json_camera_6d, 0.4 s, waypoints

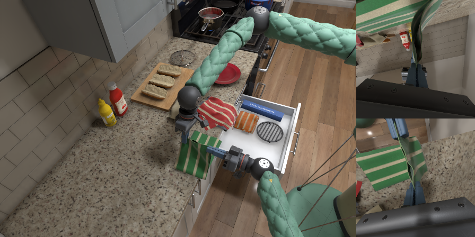R 29 90 975, -6 80 59, -48 50 -72, 3. L 129 126 934, -89 -31 34, -44 35 -83, 3. Base. Camera 1366, -8 -64 -76
{"right": {"position": [0.029, 0.090, 0.975], "rotation": [0.873, 0.328, -0.361, -0.485, 0.496, -0.721], "gripper": 0.003}, "left": {"position": [0.129, 0.126, 0.934], "rotation": [-0.143, 0.883, 0.446, -0.438, 0.347, -0.829], "gripper": 0.003}, "base": [0.000, 0.000, 0.000]}

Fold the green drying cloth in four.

{"right": {"position": [0.049, 0.068, 1.011], "rotation": [0.873, 0.326, -0.364, -0.478, 0.420, -0.771], "gripper": 0.000}, "left": {"position": [0.150, 0.104, 0.971], "rotation": [-0.226, 0.929, 0.293, -0.405, 0.184, -0.896], "gripper": 0.000}, "base": [0.000, 0.000, 0.000]}
